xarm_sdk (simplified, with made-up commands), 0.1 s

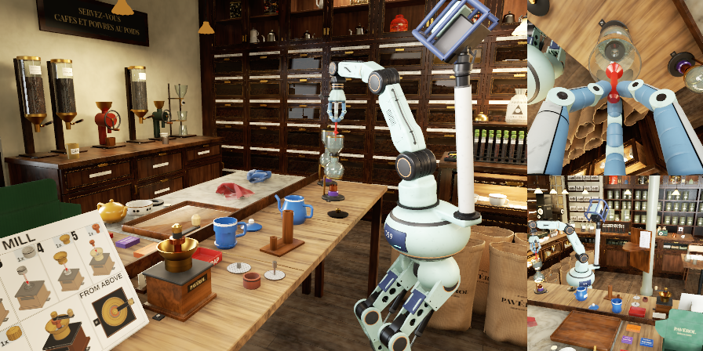R 82 -494 419, 1 0 -100, -48 -87 0, 8, tips 0 -13 146, 9 5 147, -10 5 146. Base. Camera 991 1306 536, -27 -94 -20, -96 28 0
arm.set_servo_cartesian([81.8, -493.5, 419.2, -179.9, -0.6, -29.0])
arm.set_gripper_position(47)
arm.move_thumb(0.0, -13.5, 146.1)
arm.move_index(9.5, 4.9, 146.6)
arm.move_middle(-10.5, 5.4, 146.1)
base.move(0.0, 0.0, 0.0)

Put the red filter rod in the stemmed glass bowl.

arm.set_servo_cartesian([82.1, -493.5, 384.8, -180.2, -0.6, -29.0])
arm.set_gripper_position(0)
arm.move_thumb(0.0, 1.1, 138.6)
arm.move_index(-7.6, -6.1, 135.6)
arm.move_middle(5.1, -5.1, 136.1)
base.move(0.1, 0.1, 0.0)
